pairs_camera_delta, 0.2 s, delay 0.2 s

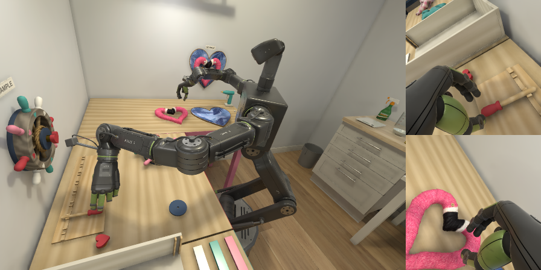R -144 -258 1263, -14 84 52, -76 -43 48, 28, tips 15 26 124, 23 69 125, 7 69 125, -10 41 66, -21 39 60. L -343 216 595, -31 84 45, -35 -54 77, 29, tips 15 -25 124, 24 -69 126, 6 -69 125, -10 -41 67, -21 -39 60. Base. Camera 609, 15 -84 -52

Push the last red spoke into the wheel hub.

R: position x=+0 y=+0 z=+0 thumb thumb_x=-1 thumb_y=-1 thumb_z=+1 index index_x=+0 index_y=+0 index_z=+0 middle middle_x=+0 middle_y=+1 middle_z=-1 little little_x=-1 little_y=+0 little_z=-1 | L: position x=-3 y=+3 z=+1 rotation rx=+0.0 ry=+0.3 rz=+0.1 thumb thumb_x=+0 thumb_y=+0 thumb_z=+0 index index_x=+0 index_y=+0 index_z=+0 middle middle_x=+0 middle_y=+0 middle_z=+0 ring ring_x=+0 ring_y=+0 ring_z=-1 little little_x=+0 little_y=+0 little_z=+0 | base forward=+0 left=+0 turn_left=+0.0
